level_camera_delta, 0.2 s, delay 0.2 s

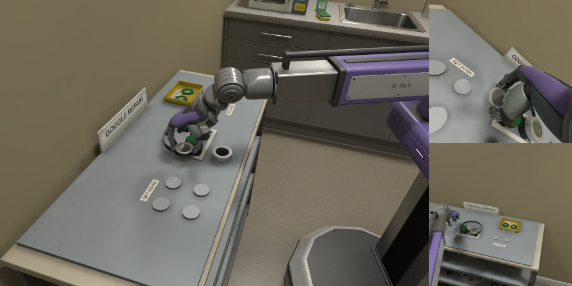R -57 544 699, 0 100 -1, -96 0 28, 44, tips 15 16 122, 24 74 123, 6 76 124, -8 29 70, -17 31 62. Base. Camera 1467, 3 60 80, 100 -5 0

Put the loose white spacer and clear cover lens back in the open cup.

R520495566500500500485t500506499i500498500m500497499r500500499l501500501 B500500500
